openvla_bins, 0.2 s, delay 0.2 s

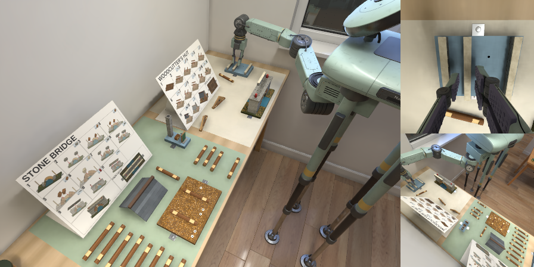R 233 -461 1583, -1 69 72, 89 34 -32, 26. Base. Camera 887, 0 -69 -72

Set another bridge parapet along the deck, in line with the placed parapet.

128 131 131 127 129 129 1 128 128 128
